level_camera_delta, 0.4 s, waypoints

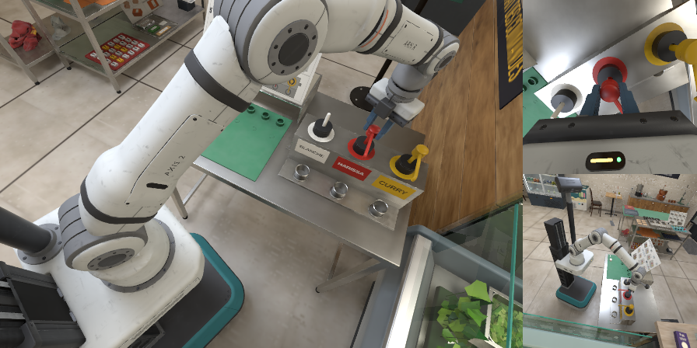R 338 475 439, 1 100 0, 63 -1 -78, 30. Base. Camera 687, 7 85 52, 100 -9 0

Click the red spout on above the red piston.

R499502500499500501470 B500500500
